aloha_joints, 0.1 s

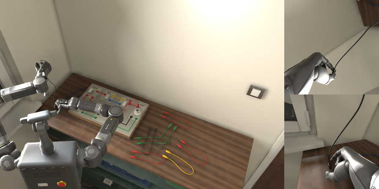R joints 98 26 -91 98 68 -37 68, 546 89 876, -14 55 -82, 91 39 11, 22, tips 15 21 125, 15 72 125, 6 44 74, -10 40 66, -21 39 59. L joints 151 23 -103 98 51 -79 0, 589 120 1267, 70 71 -8, -71 70 0, 1, tips 12 -34 125, 16 -57 126, 7 -45 64, -10 -42 57, -22 -41 52. Torso joints 168. Base. Camera -694 -438 2364, 68 -5 -74, -6 -100 2
[2.639, 0.406, -1.805, 1.718, 0.883, -1.380, -0.007, 0.02, 0.012, -0.034, 0.125, 0.016, -0.057, 0.126, 0.007, -0.045, 0.064, -0.010, -0.042, 0.057, -0.022, -0.041, 0.052, 1.717, 0.462, -1.580, 1.709, 1.188, -0.649, 1.191, 0.23, 0.015, 0.021, 0.125, 0.015, 0.072, 0.125, 0.006, 0.044, 0.074, -0.010, 0.040, 0.066, -0.021, 0.039, 0.059, 0.168, 0.000, 0.000, 0.000]

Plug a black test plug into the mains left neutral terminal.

[2.638, 0.406, -1.806, 1.719, 0.883, -1.380, -0.006, 0.00, 0.015, -0.044, 0.122, 0.017, -0.047, 0.123, 0.007, -0.045, 0.064, -0.010, -0.042, 0.057, -0.022, -0.041, 0.052, 1.735, 0.513, -1.584, 1.699, 1.282, -0.631, 1.093, 0.24, 0.015, 0.021, 0.125, 0.015, 0.072, 0.125, 0.006, 0.044, 0.074, -0.010, 0.040, 0.066, -0.021, 0.039, 0.060, 0.168, 0.000, 0.000, 0.000]
